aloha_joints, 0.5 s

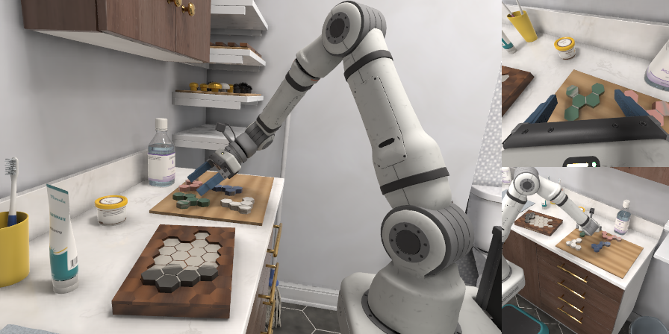R joints 46 25 112 71 55 53, 548 -262 956, 69 40 -60, 50 -87 0, 110. Torso joints 421. Camera 306 523 1213, 12 -96 -24, -99 -14 6
[0.810, 0.441, 1.956, 1.240, 0.965, 0.927, 1.00, 0.421]

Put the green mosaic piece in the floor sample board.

[0.770, 0.463, 1.940, 1.260, 0.938, 0.940, 1.00, 0.421]
